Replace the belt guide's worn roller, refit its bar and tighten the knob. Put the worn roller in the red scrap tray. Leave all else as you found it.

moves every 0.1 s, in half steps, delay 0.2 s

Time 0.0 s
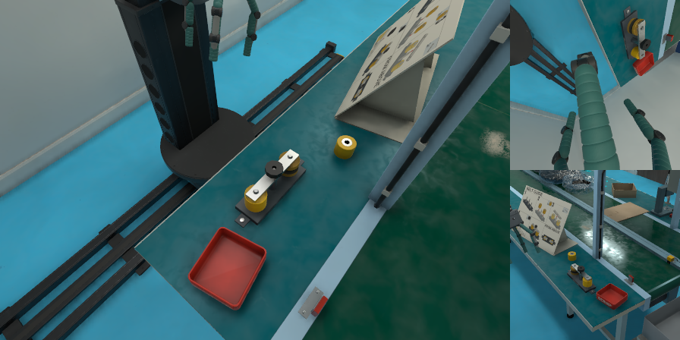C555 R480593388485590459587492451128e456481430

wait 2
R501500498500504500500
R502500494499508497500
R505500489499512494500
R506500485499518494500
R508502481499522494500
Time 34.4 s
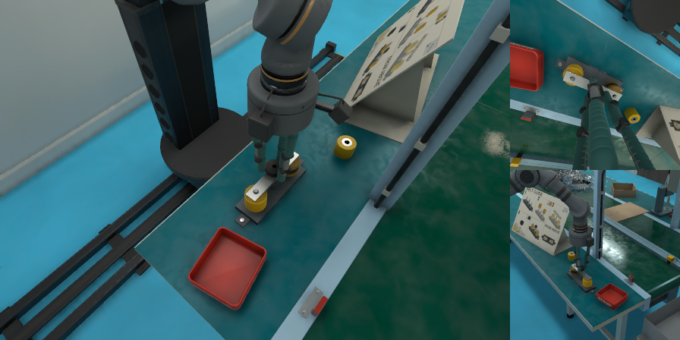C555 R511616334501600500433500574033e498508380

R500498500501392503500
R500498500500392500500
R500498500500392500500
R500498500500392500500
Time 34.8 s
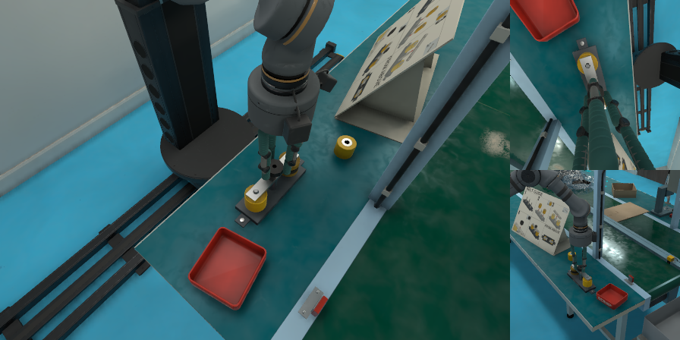C555 R511616334500600500400500501033e497507379

R500498500500392500500
R500498500499392502500
R500498500500394500500
R500498500500394500500
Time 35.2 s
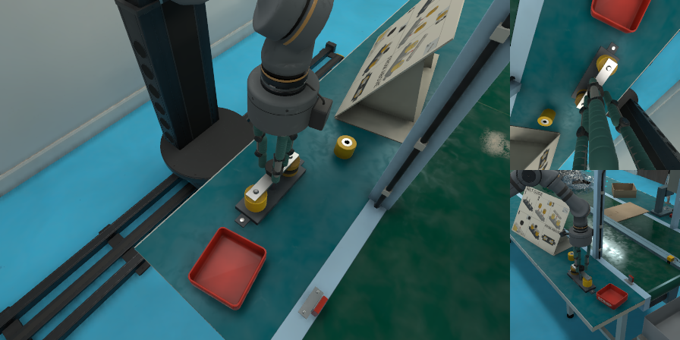C555 R511616334500600500431500428033e495506378

R500498500499392502500
R500498500500392500500
R500498500500392500500
R500498500499392502500
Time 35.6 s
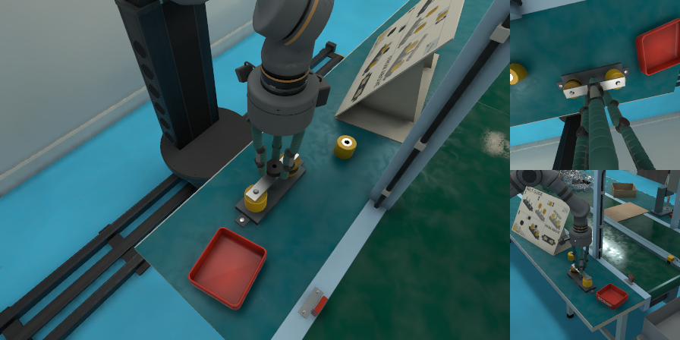C555 R511616334501600500506500400033e494505377

R500498500499392502500
R500498500499400502500
R500498500500438500500
R500498500500478500500
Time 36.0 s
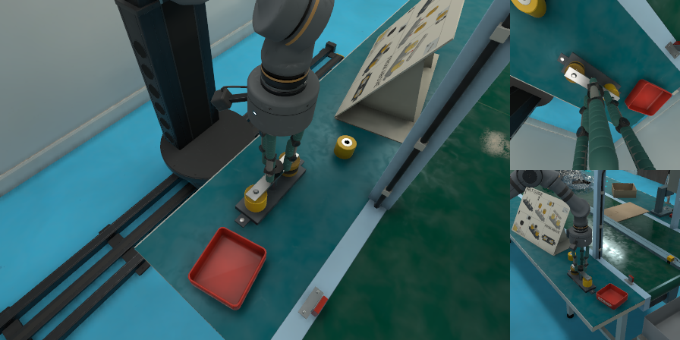C555 R511616334500600500576500435033e492505376

hold
hold
R500498500499506502511
R500500500499516502500
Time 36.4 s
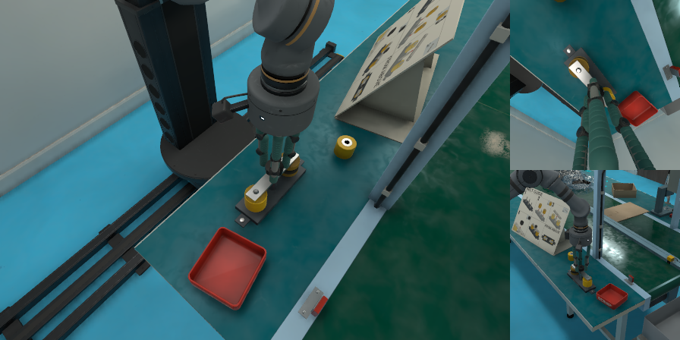C555 R511616334500600500582500442033e492506376

R499502502500546500500
R499502502500580500500
R500500500500596500500
R500500500500596500500
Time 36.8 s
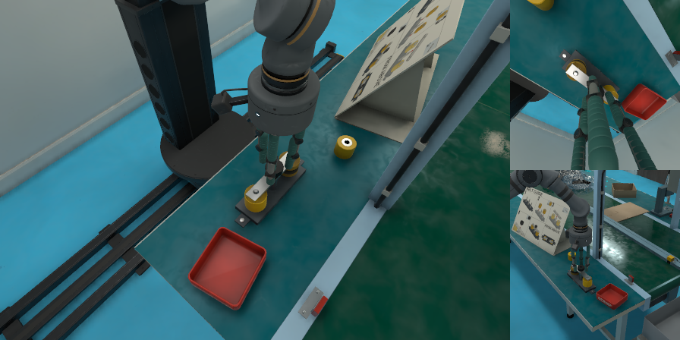C555 R511616334500600500557500418044e493505376

R500500500500596500500
R500500500500598500500
R500500500500598500500
R500500500500598500500
